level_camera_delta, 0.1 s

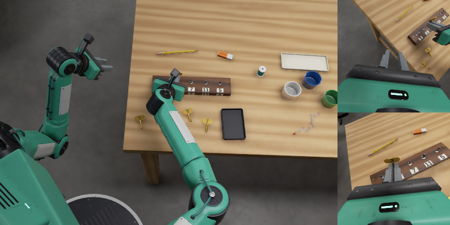R 39 1139 632, 28 58 77, 94 0 -34, 5. L -215 1060 641, 50 76 41, 63 1 -78, 25. Camera 1212, 1 92 40, 100 -1 0

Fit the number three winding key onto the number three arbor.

R501501501500500500495 L500500500500500500500
